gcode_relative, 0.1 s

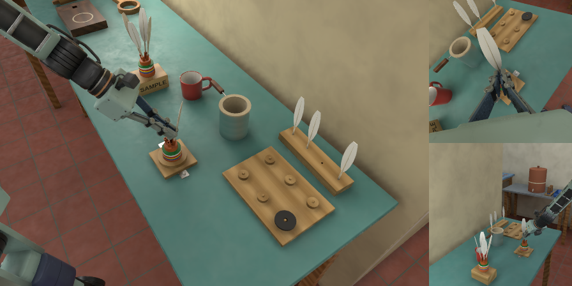R 351 409 123, 67 3 -74, -1 -100 -5, 3. Base. Camera 504 -118 693, -5 65 -75, 100 7 0

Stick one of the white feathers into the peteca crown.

G91 G1 X-0.3 Y-0.7 Z-0.8 A0.0 B0.0 C0.0 S0.0
